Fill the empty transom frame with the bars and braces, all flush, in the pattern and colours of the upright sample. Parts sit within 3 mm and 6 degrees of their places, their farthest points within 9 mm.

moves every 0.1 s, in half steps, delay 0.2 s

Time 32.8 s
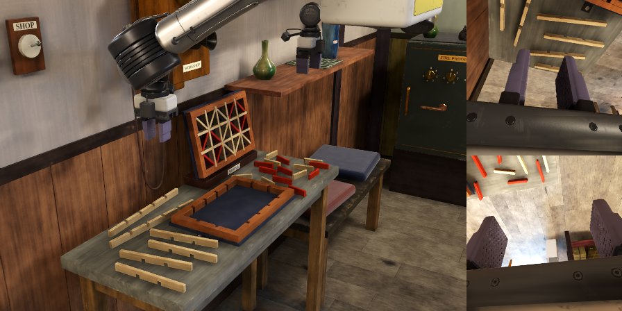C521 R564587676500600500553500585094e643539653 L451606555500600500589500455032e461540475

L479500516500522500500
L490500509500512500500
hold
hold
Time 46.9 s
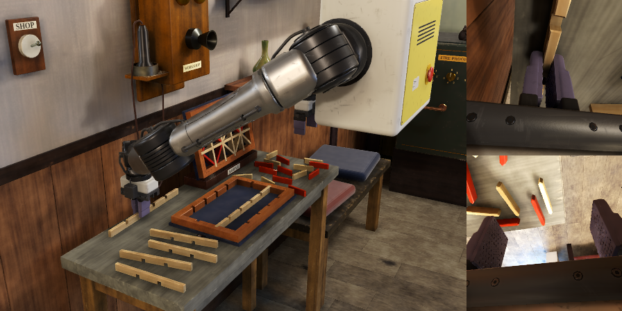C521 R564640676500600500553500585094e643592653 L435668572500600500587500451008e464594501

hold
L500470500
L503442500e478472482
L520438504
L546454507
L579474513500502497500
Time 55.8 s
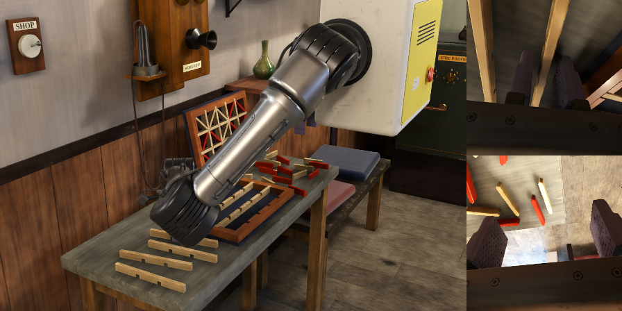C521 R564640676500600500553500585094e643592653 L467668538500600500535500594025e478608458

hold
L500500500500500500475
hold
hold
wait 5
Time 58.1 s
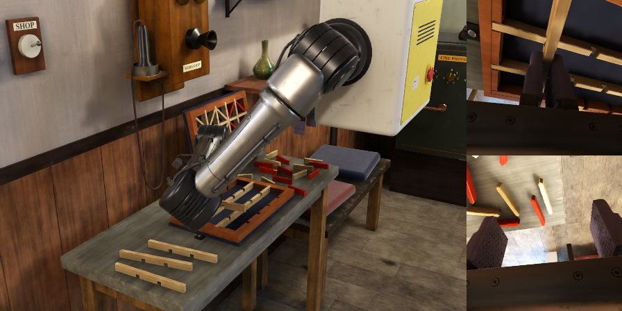C521 R564640676500600500553500585094e643592653 L488655566498600500543501590008e479614485

L567500593501510501500e532502597
L567504590503508500500e535498594
L559508579503506500500
L547512562501506501500
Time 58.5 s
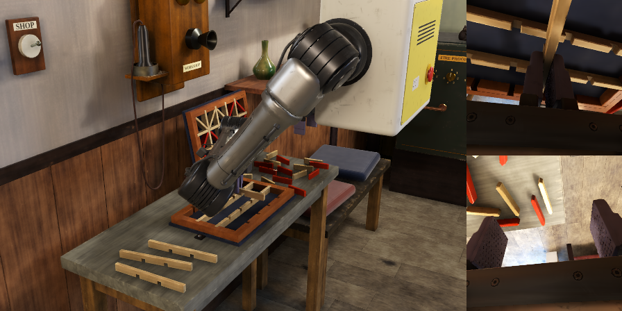C521 R564640676500600500553500585094e643592653 L502655586497600501548501588008e486617506

L529516539
L513518518500502500500
L504512504
hold
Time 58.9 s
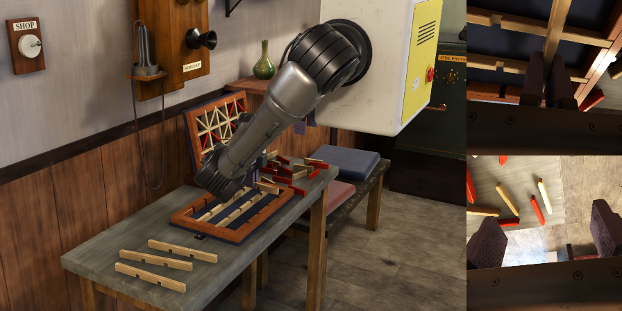C521 R564640677500600500553500585094e643592653 L512658600497600501552501586008e494616520

hold
hold
L500506500501502499500
L500514500503502497500
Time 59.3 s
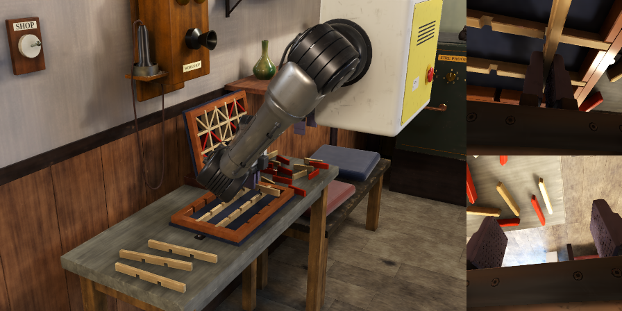C521 R564640676500600500553500585094e643592653 L513659601497600502552500585008e494617521

L504512496
L509504495
L509504495499500499500
L507508496498500494500
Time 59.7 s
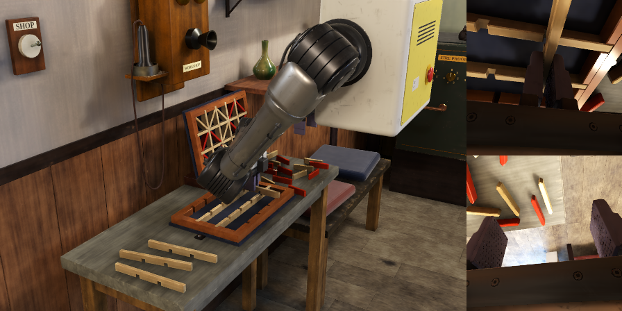C521 R564640676500600500553500585094e643592653 L513661600498600503553498585008e495617520

L503512497498500494500
L501516499
L500522500
L501524499
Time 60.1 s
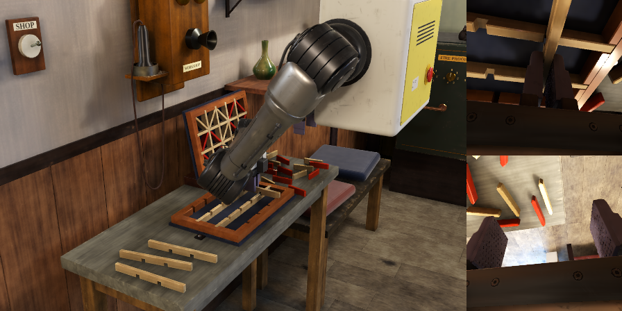C521 R564640676500600500553500585094e643592653 L513662600501600502553498585008e495618520

L502526493499500501500
L501524489497500500500
L500512494
L501504499500500500500
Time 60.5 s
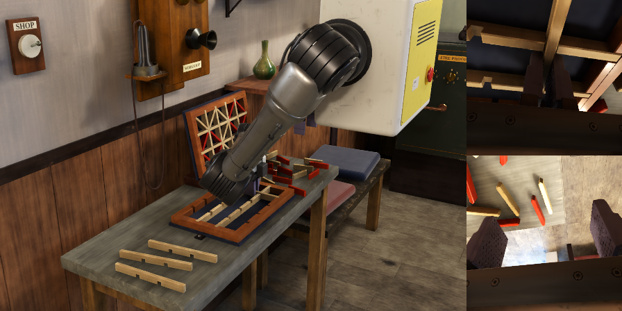C521 R564640676500600500553500585094e643592653 L513666600501600502552498585008e496618519

L500502500
hold
hold
L500502500500500500524
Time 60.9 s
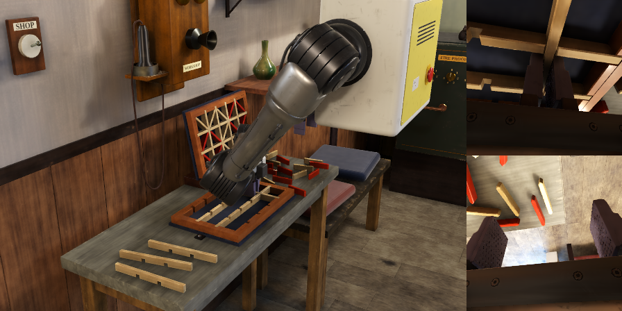C521 R564640676500600500553500585094e643592653 L513666600501600501553498585008e496618520

hold
hold
hold
hold
hold
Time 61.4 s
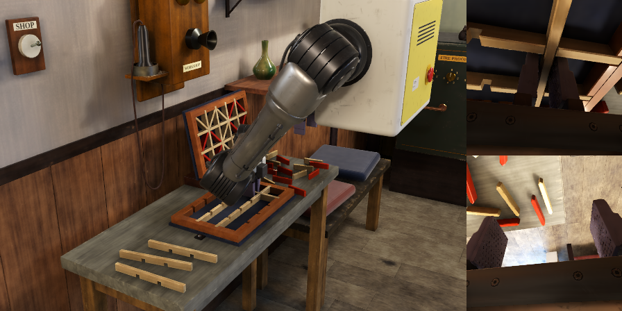C521 R564640676500600500553500585094e643592653 L513666600501600501553498585020e496618520

hold
hold
L500474500
L499450496
L483454472e472490477
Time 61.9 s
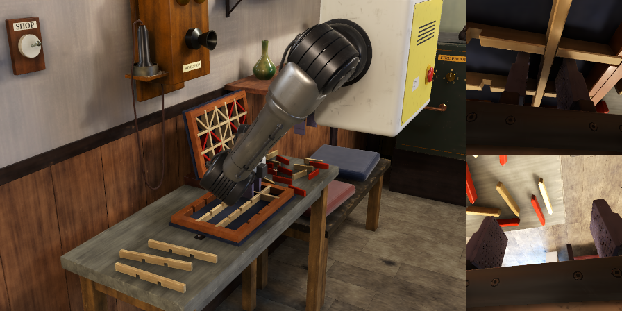C521 R564640676500600500553500585094e643592653 L513666600501600501553498585032e496618520

L467476444499498501500e463496450
L454490421499496501500e461502425
L449496409500494500500e461506411
L446500406e463500404
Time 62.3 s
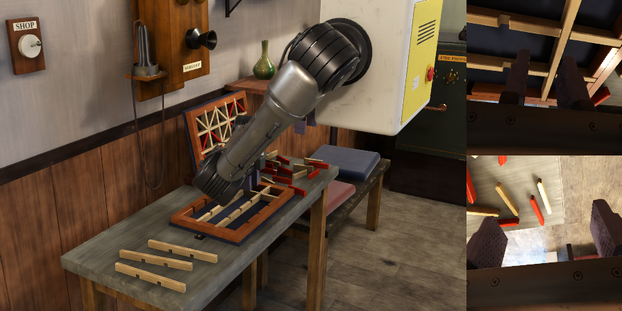C521 R564639677500600500553500585094e643592653 L510658595500600501552499585032e491617514

L446502406499496499500e466496404
L446500406497496500500e469490405
L446500406499496501500e473486403
L446500406500496500500e478480402
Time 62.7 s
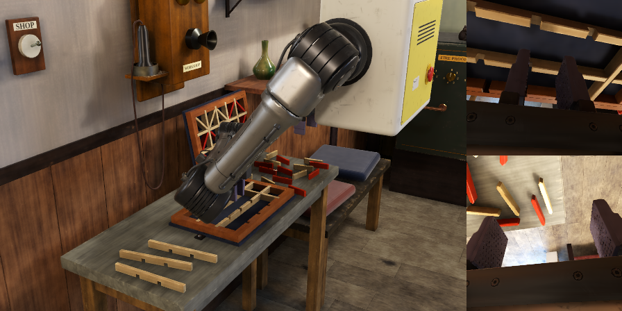C521 R564640676500600500553500585094e643592653 L499657575501600502549498587032e483617494

L446502406499494499500e480474402
L446502406
L446500406499496501500
L446500406499496501500
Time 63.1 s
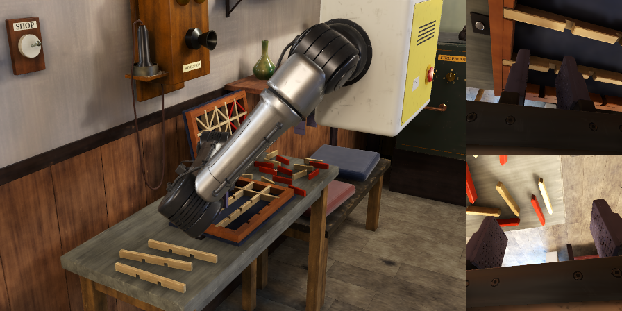C521 R564640676500600500553500585094e643592653 L488657555501600501546499589032e478613473

L447500408499496501500
L450502413500496500500
L454502424500496500500
L465506443
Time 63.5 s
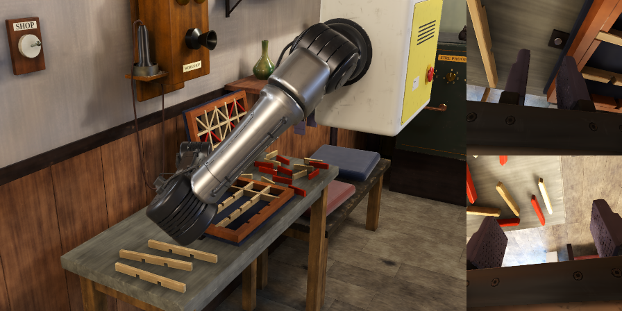C521 R564640676500600500553500585094e643592653 L476657535500600500544500590032e476605453

L478506463500498500500
L490504482
hold
hold
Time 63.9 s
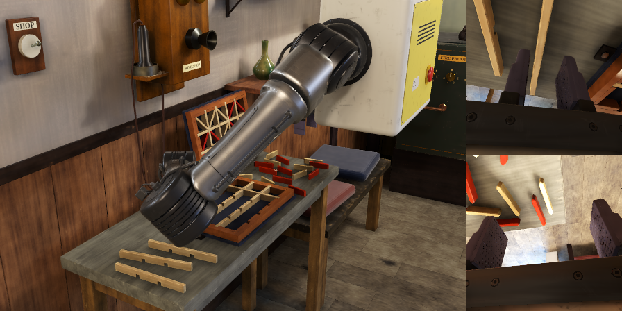C521 R564640676500600500553500585094e643592653 L468658522500600500542500591032e477599442

hold
hold
L499522501499500501493
L497544503499498501500
L498548504
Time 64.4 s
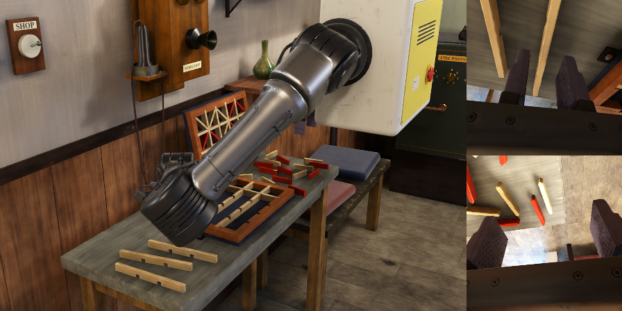C521 R564640676500600500553500585094e643592653 L468659521500600500542500591032e477598441

L500536503
L500520500
L500508497
hold
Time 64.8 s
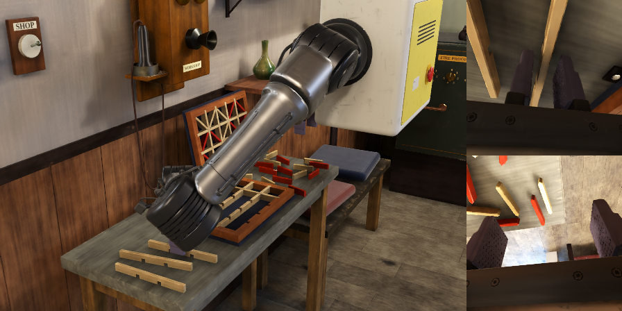C521 R564640676500600500553500585094e643592653 L468668522500600500541500591025e479602443

hold
hold
hold
L500500500500500500475
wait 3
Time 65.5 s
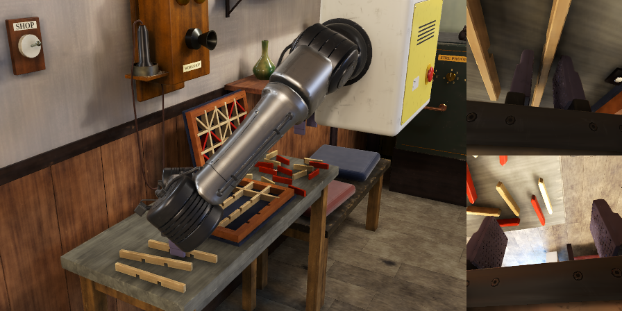C521 R564640676500600500553500585094e643592653 L468668522499600500541500591025e479602443

hold
hold
hold
hold
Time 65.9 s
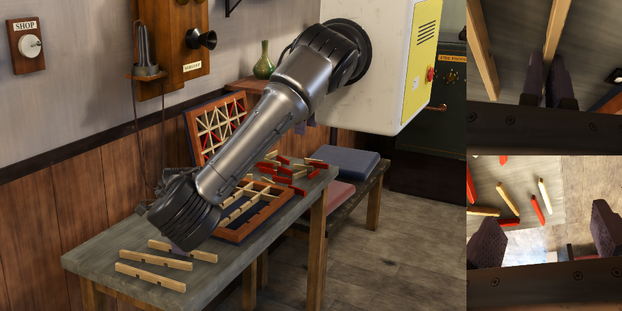C521 R564640676500600500553500585094e643592653 L468668522499600500541500591008e479602443

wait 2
L500470500
L501442504e482476495
L511438525500502500500
L527456548500504500500
L544474576500504500500
